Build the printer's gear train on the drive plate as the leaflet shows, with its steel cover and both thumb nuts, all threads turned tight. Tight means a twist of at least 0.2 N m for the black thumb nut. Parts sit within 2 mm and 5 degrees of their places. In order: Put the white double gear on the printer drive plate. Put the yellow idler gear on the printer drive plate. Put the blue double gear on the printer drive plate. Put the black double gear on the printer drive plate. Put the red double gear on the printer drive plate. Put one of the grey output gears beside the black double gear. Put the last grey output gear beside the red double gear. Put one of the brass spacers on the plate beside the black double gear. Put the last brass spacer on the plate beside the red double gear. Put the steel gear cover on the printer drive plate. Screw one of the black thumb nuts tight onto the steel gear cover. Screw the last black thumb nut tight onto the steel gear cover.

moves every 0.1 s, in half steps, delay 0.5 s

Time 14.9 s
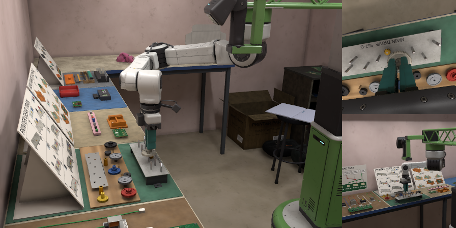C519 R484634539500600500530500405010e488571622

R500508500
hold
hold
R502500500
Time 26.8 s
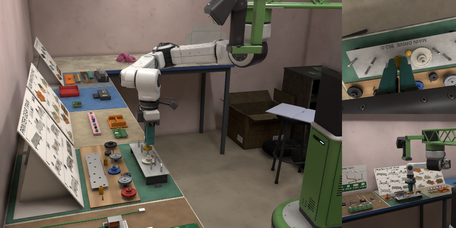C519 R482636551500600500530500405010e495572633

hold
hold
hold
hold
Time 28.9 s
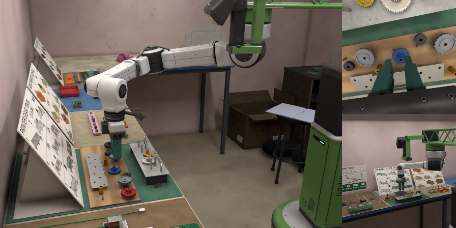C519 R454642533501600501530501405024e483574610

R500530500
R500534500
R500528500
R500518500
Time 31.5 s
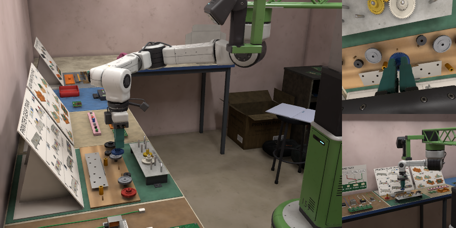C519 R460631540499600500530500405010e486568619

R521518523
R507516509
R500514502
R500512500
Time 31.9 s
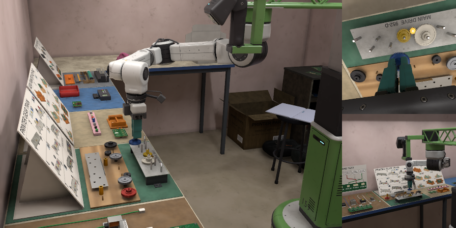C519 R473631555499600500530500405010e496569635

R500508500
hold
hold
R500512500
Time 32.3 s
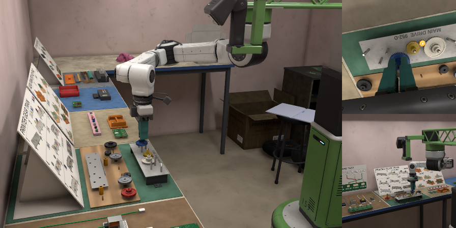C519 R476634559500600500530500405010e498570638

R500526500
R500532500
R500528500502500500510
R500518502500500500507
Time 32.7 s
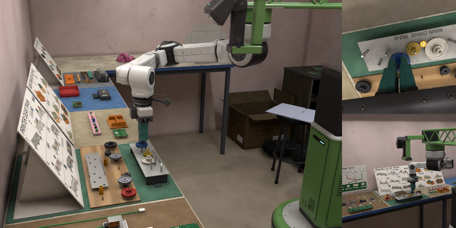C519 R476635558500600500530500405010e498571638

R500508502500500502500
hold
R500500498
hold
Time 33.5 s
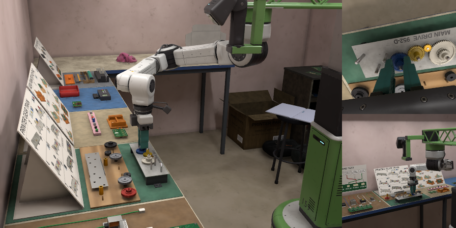C519 R476642559500600500530500405017e499574638

R496464503
R477464519e505482511
R453474537500500498512e510486515
R433486554500498498500e514488518
R420494563
R415500566500498502500
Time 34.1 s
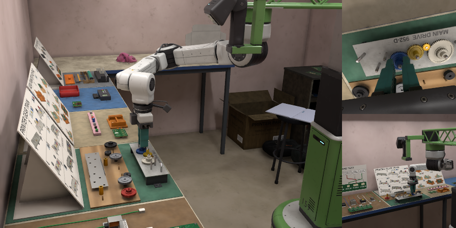C519 R476640559500600500530500405017e499574638

R416500564500498502500
R422508561500498500500
R433520554500498500500
R455532535
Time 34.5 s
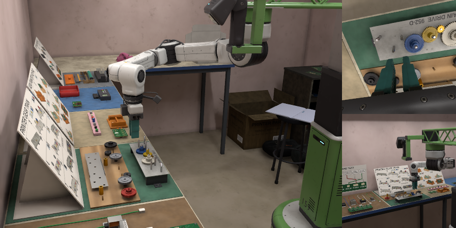C519 R463635569501600500531500405022e501569642

R478536517502498502500
R493526505
hold
hold
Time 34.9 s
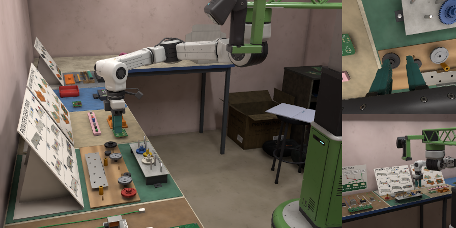C519 R446637582501600499532499405029e502569642

hold
hold
R500514500
R500530500
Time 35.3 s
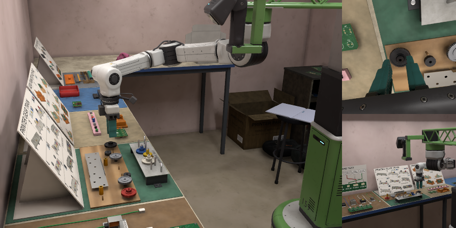C519 R443642584500600500533500406029e501571641

R500536498
R500528500
R500516500
hold
hold
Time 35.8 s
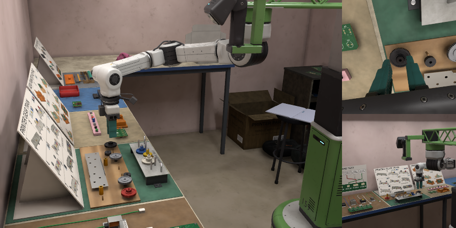C519 R443643584500600500533500406029e501572641

R500498500500500500471
hold
hold
hold
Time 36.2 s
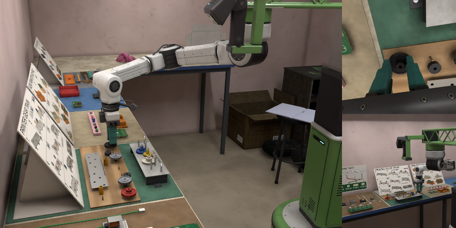C519 R443649584500600500533500406029e501575640

hold
hold
hold
hold
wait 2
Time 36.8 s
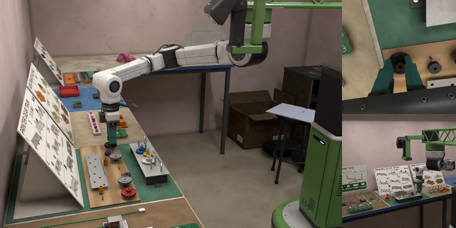C519 R443649584500600500533500406015e501575640

R502502500500500500529
hold
hold
hold
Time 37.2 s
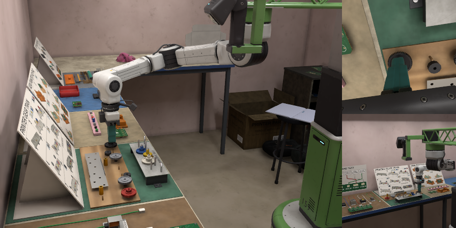C519 R443649584500600500533500406000e501575640

hold
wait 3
R500490500e500502500
R500474500
R500464500
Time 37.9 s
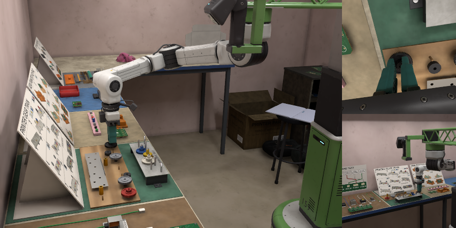C519 R443649584500600500533500406023e502575641

R500466500
R500478500
hold
hold
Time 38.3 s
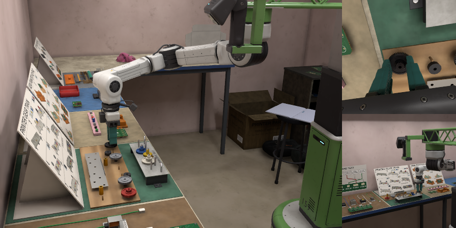C519 R443649584500600500533500406029e502575641

hold
R502514500
R502530500
R502534500
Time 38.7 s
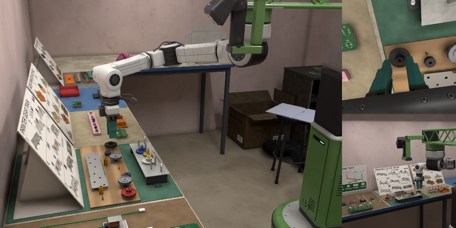C519 R443642584500600500533500406029e501572641

R500528500
R500516500
R500506500
hold
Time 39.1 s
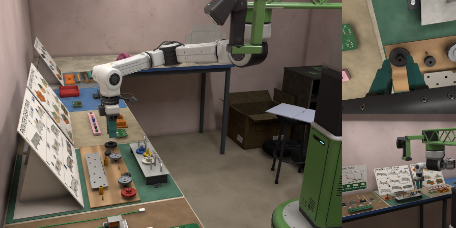C519 R444644584500600500533500406029e502573641

R500500500500500500471
hold
hold
hold
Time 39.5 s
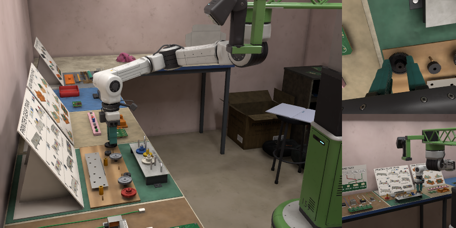C519 R444649584500600500533500406029e502575641

hold
hold
hold
hold
R500480500
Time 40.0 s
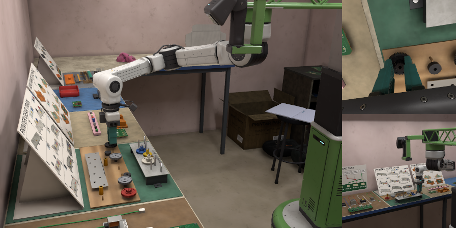C519 R443649584500600500533500406016e502575641

R502460500
R502446500
R502454498
R502474500
R500494500
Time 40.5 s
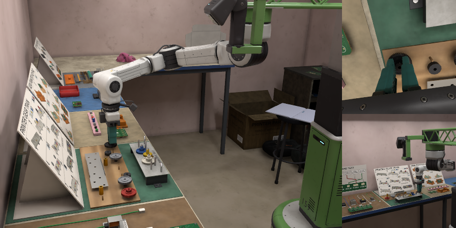C519 R443649584500600500533500406015e502575641

hold
R500500500
R496502500
R490508497500500500529
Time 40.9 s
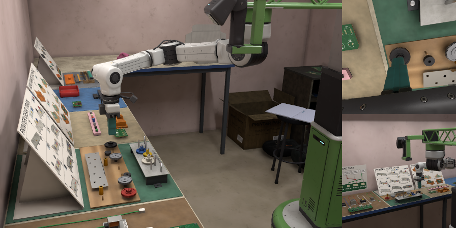C519 R444640584500600500533500406000e501570642

R491516495
R494522497
R498516500
R500508500
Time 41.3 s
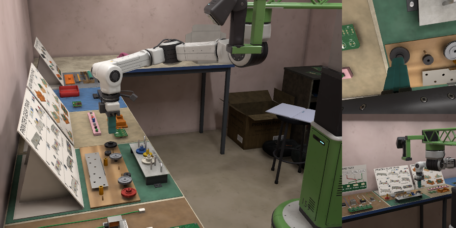C519 R444639584500600500533500406000e501570642

hold
hold
hold
hold
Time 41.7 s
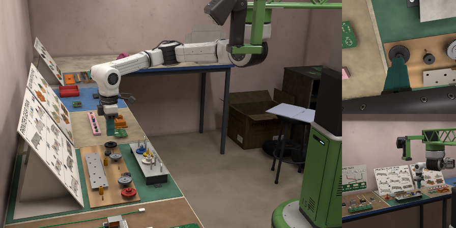C519 R442643583500600500533500406000e500571640

hold
hold
hold
hold
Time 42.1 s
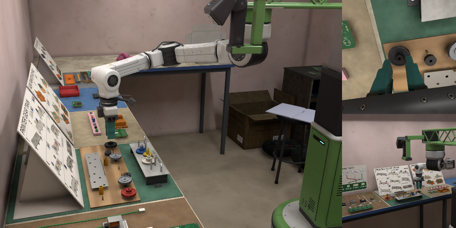C519 R442644583500600500533500406029e500572640

R502498502
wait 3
R498516498
R499532496
R499536496
R500526500
R500516500
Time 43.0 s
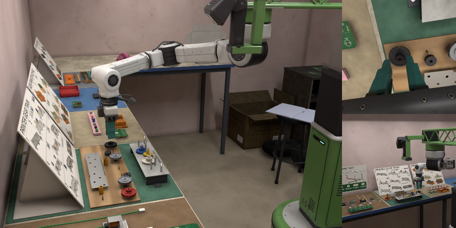C519 R442643584500600500533500406029e501572640

hold
hold
R502498500500500500471
hold
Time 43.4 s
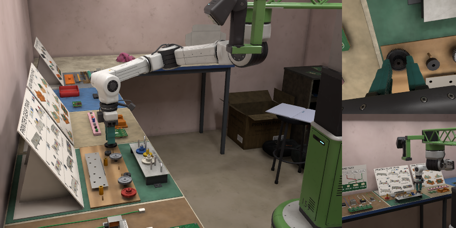C519 R442649583500600500533500406029e500574639

R500500500
hold
R500500500
hold
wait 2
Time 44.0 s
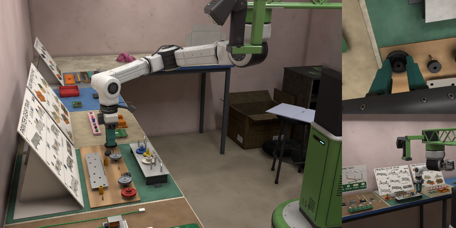C519 R442651583500600500533500406026e500575639

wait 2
R500480500
R500460500
R502444500
R504440497
R516434482
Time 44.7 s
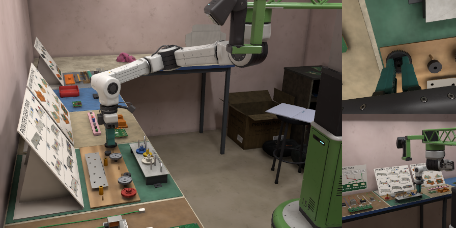C519 R442651583500600500533500406015e500575639

R530440467
R549460446e495490495
R563482429
R572496420
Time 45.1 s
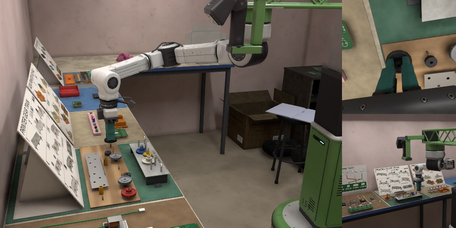C519 R442642583500600500533500406015e500569640

R574498418
R572500418498498500500
R572500418
R572500418
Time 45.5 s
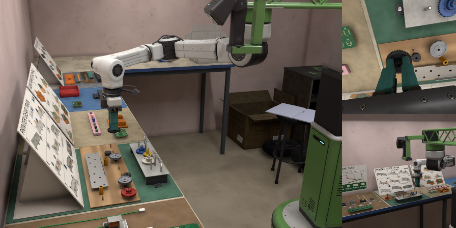C519 R448632576500600500533500406015e499566640

R574498418
R572500420e465512437
R570502424e468518434
R556508436e475518445
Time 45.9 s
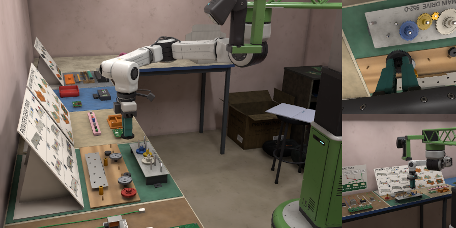C519 R463632559499600500534500406015e495566635

R540512456e484516454
R521514476
R509514491
R502514500
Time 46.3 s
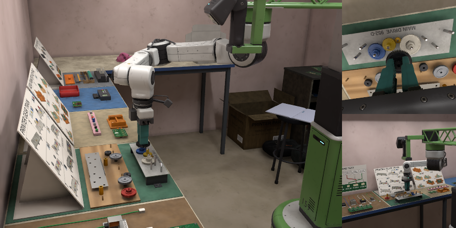C519 R479632542499600500534500406015e488568624

R500512502
R498508500
hold
R500500500
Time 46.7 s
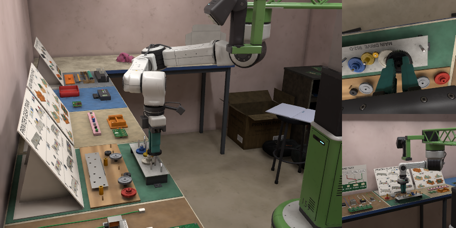C519 R488634532500600500534500406015e484572615

hold
hold
R500512500
R500524500
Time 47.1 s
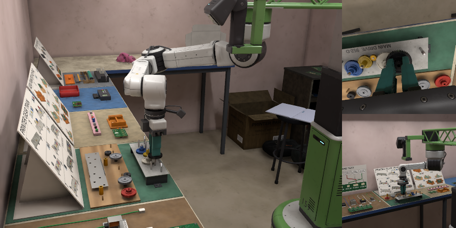C519 R488637532500600500534500406015e485573615

R500530500
R500528500500498500510
R500518500500498500507
R500508500
hold
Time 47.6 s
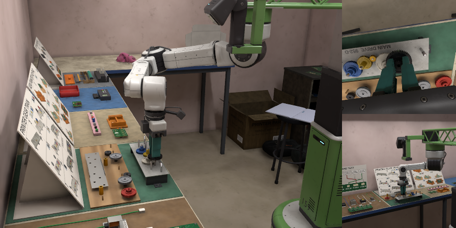C519 R488639532500600500534500406015e485574615

hold
R500498500
hold
hold
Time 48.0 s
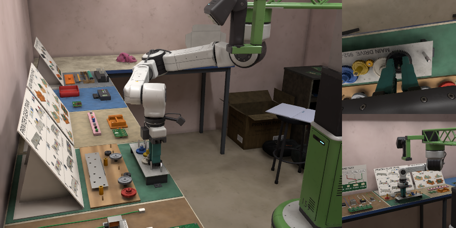C519 R488644532500600500535500406024e485576614

hold
hold
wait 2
R500482500
R499464496500502500500
